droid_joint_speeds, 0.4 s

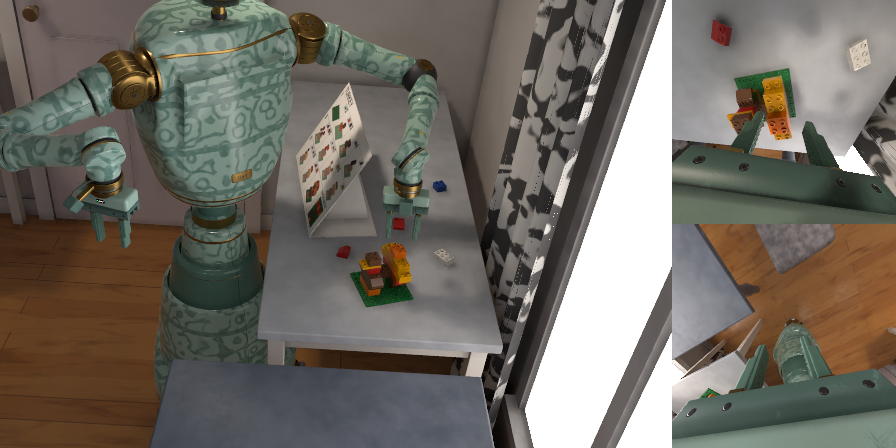R joints -10 77 23 133 133 -131 -41, 303 -399 310, 0 0 -100, -81 -59 0, 45. L joints 73 53 -89 102 95 -83 32, 466 268 152, 9 -6 -99, 68 73 2, 54. Torso joints 375. Base. Camera 1481 -813 1265, -61 52 -60, 60 79 7

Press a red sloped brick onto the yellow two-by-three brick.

[0.00, 0.00, 0.00, 0.00, 0.00, 0.00, 0.00, 0.59, -0.33, 0.47, 0.20, 0.11, 0.16, 0.61, -2.12, 0.50, 0.000, 0.000, 0.000, 0.000]
